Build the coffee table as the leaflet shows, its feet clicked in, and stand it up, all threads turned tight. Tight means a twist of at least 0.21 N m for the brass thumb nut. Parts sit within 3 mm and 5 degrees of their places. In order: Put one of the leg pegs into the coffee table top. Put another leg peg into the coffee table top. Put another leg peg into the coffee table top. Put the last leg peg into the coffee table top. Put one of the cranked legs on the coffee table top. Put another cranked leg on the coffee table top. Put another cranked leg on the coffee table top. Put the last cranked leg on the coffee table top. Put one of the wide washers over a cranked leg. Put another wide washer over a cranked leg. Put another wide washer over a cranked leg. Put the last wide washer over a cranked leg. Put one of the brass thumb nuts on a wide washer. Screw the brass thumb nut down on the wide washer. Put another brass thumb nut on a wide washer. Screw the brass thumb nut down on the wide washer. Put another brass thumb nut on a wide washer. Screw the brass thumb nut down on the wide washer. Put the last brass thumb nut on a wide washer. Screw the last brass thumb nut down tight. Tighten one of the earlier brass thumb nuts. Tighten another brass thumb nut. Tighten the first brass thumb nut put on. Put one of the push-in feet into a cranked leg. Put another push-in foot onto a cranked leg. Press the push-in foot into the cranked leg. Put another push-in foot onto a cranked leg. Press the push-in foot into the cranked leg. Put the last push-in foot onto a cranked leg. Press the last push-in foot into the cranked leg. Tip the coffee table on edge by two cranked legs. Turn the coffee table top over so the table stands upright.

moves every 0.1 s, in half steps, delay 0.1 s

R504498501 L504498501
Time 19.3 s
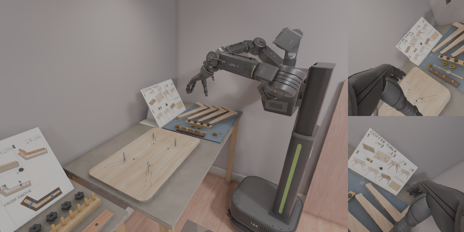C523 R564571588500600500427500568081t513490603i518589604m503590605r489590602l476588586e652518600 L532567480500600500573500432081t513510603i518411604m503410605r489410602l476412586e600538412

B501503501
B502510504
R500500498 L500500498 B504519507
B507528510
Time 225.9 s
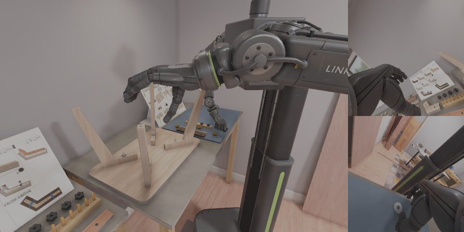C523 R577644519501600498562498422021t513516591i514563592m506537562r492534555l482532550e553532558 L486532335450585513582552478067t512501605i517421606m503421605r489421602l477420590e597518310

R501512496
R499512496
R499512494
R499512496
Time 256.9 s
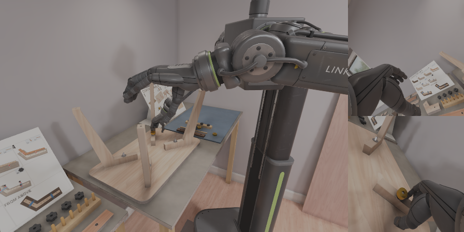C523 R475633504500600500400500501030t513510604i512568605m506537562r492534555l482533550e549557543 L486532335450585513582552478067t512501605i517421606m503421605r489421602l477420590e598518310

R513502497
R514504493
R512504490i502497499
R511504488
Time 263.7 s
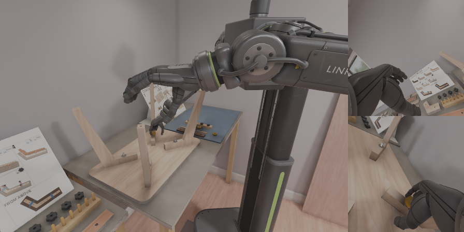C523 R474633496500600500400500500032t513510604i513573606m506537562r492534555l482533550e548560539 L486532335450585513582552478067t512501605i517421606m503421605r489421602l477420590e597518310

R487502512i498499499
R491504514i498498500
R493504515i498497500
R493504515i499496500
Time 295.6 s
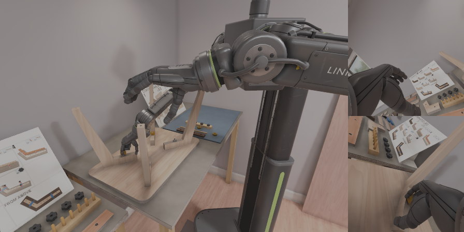C523 R444633445500600500402501479031t513510605i513571606m506536562r492534555l482533549e512561498 L487532334450585513582552478067t512501605i517421606m503421605r489421602l477420590e598518310

R478504499i498503499
R479504502i498502499
R481504504
R481504504i499500500
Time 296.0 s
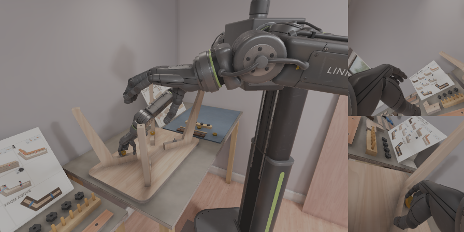C523 R441633445500600500402501479032t513509605i513572605m506536562r492534555l482533549e511561496 L487532334450585513582552478067t512501605i517421606m503421605r489421602l477420590e598518310

R482506506i499499500
R484506509
R488506510i499497500
R490506510
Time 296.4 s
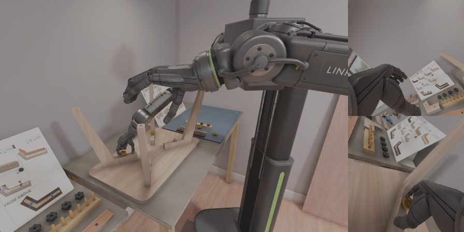C523 R439633446500600500402500479032t513509605i512572605m506536562r492534555l482533549e510560495 L487532334450585513582552478067t512501605i517421606m503421605r489421602l477420590e598518310

R492506510i500497500
R494506511i500496500
R495504513
R497504514i500495500
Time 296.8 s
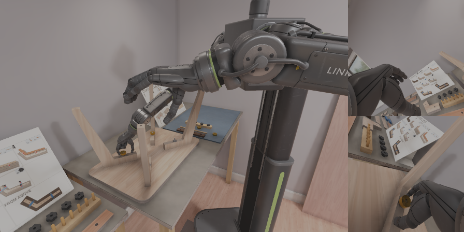C523 R438633448500600500402500479032t513509605i512572605m506536562r492534555l482533549e510560496 L487532334450585513582552478067t512501605i517421606m503421605r489421602l477420590e598518310

R501506515
R503506513i501494500
R506506510i501494500
R507506508i501493500
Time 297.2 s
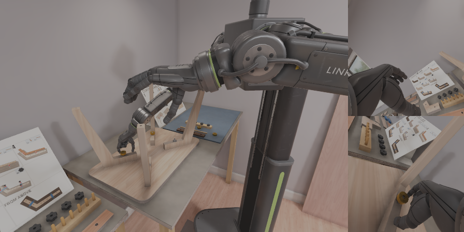C523 R439633451500600500402500479032t513509605i512571605m506536562r492534555l482533549e511560499 L486532334450585513582552478067t512501605i517421606m503421605r489421602l477420590e598518310

R509506506
R511504504i501492500
R512504501i501492500
R513504499
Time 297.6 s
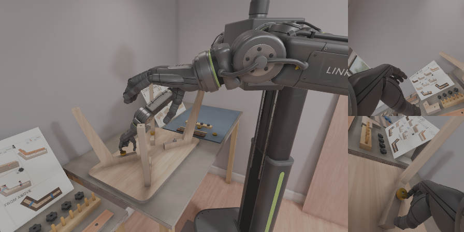C523 R441633453500600500402500479031t513509605i512569605m506536562r492534555l482533549e512560502 L486532334450585513582552478067t512501605i517421606m503421605r489421602l477420590e598518310

R513504497
R514504493i502494500
R512506490
R513506488i502497500
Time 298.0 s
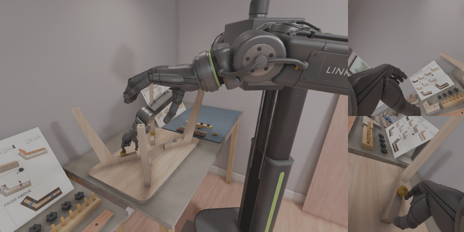C523 R443633453500600501402500480029t513509605i512565605m506536562r492534555l482533549e513561504 L487532334450585513582552478067t512501605i517421606m503421605r489421602l477420590e598518310

R511506488
R507504485i502501501
R506504483i501502501
R504506480i501504501
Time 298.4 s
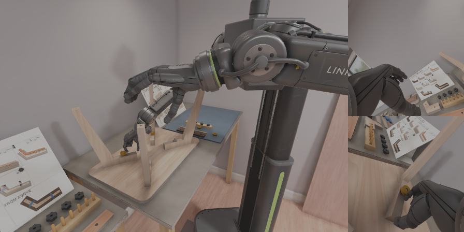C523 R445633452500600500402500480027t513510605i513563605m506536562r492534555l482533549e514562505 L487532334450585513582552478067t512501605i517421606m503421605r489421602l477420590e598518310

R504506480i501505500
R502506480i501506500
R498506479i501507500e501496513
R494506478i501508500
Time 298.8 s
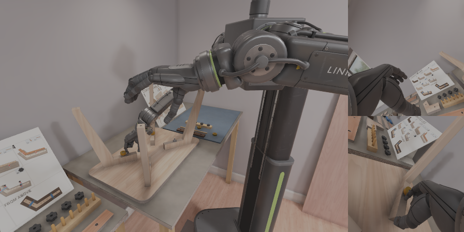C523 R446633450500600500402500480028t513510605i513564606m506536562r492534555l482533549e515562504 L487532334449585513582552478067t512501605i517421606m503421605r489421602l477420590e598518310

R492506480i500508500
R490506481i500509499
R487504483i500509499
R485504484i499510499
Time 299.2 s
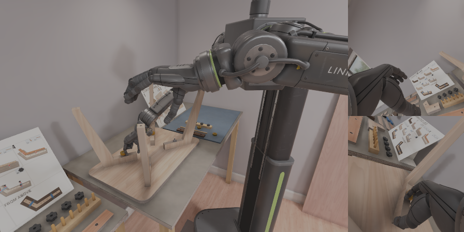C523 R446633447500600500402500479029t513510605i514565605m506536562r492534555l482533549e514562502 L487532334450585513582552478067t512501605i517421606m503421605r489421602l477420590e598518310

R483504486
R482504488i498508500
R481504492i498507500
R481504494
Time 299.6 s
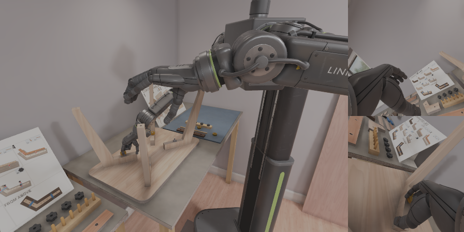C523 R444633445500600500402500479031t513510605i513571605m506536562r492534555l482533549e513562498 L487532334450585513582552478067t512501605i517421606m503421605r489421602l477420590e598518310

R480504496i498504500
R480504498
R480506500i498502500
R479506502
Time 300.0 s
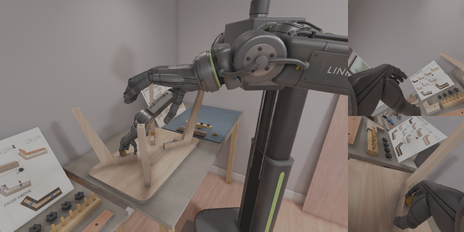C523 R442633445500600500402501479032t513509605i513572606m506536562r492534555l482533549e512561497 L487532334450585513582552478067t512501605i517421606m503421605r489421602l477420590e598518310

R481506504i499500499
R483504504i499499499
R484504507
R486504509i499498500
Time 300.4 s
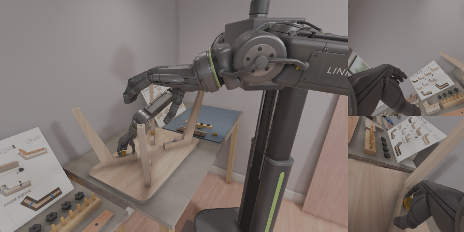C523 R440633445500600500402501479032t513509605i513572605m506536562r492534555l482533549e511560495 L487532334450585513582552478067t512501605i517421606m503421605r489421602l477420590e598518310

R487506512
R489506512i499497501
R492506510i500496501
R494506511
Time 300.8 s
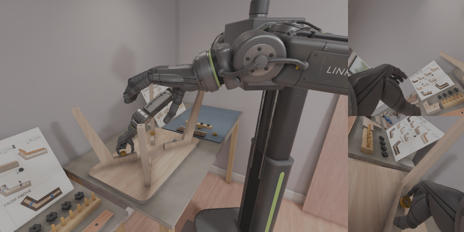C523 R438633448500600500402500479032t513509605i512572605m506536562r492534555l482533549e510560496 L487532334450585513582552478067t512501605i517421606m503421605r489421602l477420590e598518310

R497506512i501495500
R499506512
R501506513i500494499
R504504511
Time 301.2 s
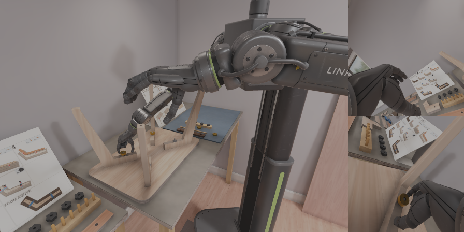C523 R438633450500600500402500479032t513509605i512572606m506536562r492534555l482533549e511560498 L486532334450585513582552478067t512501605i517421606m503421605r489421602l477420590e598518310

R506504510i500493499
R509504508
R511504506i501493500
R512504503i501493500
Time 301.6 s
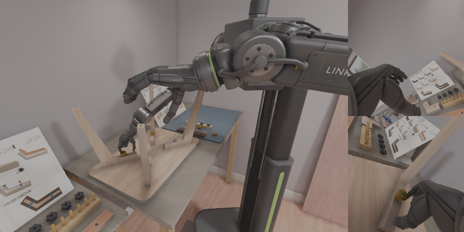C523 R440633453500600500402500479031t513509605i512570605m506536562r492534555l482533549e512560501 L486532334450585513582552478067t512501605i517421606m503421605r489421602l477420590e598518310

R512504501
R511504498
R511504494i502494500
R512506492
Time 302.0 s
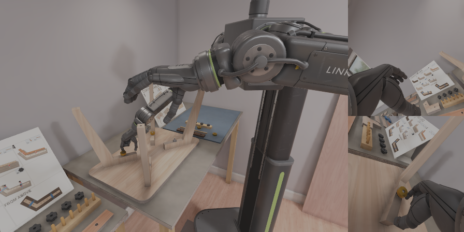C523 R442633453500600500402500479030t513509605i512567605m506536562r492534555l482533549e513561503 L487532334450585513582552478067t512501605i517421606m503421605r489421602l477420590e598518310

R512504490
R513504488i502498501
R509504486i502500501
R508506483i502501501
